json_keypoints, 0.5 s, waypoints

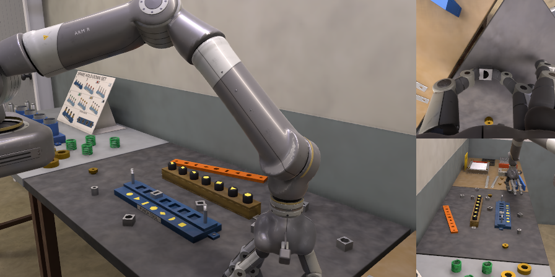R 374 -549 876, 0 0 -100, -53 85 0, 22, tips 0 -24 175, 30 109 169, 0 21 177, -30 110 169. Camera -182 -915 1382, 67 69 -29, 71 -70 0
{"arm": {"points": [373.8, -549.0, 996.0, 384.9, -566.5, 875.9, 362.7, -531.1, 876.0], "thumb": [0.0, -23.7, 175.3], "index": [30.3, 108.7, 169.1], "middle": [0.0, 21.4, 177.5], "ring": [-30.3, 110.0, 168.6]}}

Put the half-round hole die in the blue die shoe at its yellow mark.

{"arm": {"points": [374.1, -546.1, 1020.5, 382.4, -556.5, 900.5, 365.7, -535.1, 900.5], "thumb": [0.0, -11.8, 171.5], "index": [30.3, 99.1, 175.1], "middle": [0.0, 2.7, 170.7], "ring": [-30.3, 98.6, 175.3]}}
